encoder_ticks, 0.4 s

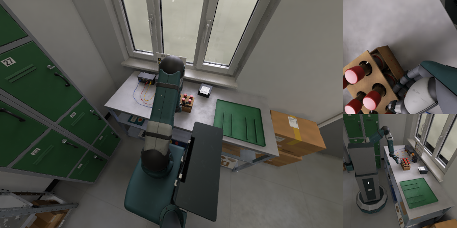R joints 84 48 123 -32 171, 104 -546 848, 19 -96 -22, -15 19 -97, 18, tips 15 33 124, 23 64 125, 7 67 125. Torso joints 664. Base. Head -72 54. Camera -37 103 1606, 18 -55 -81, -95 -32 0
3008,2593,3451,1684,3989,18,15,33,124,23,64,125,7,67,125,664,0,0,2048,1234,2667

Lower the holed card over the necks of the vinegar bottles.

3012,2558,3510,1672,3991,14,15,33,124,24,62,126,7,62,125,664,0,0,2048,1234,2667
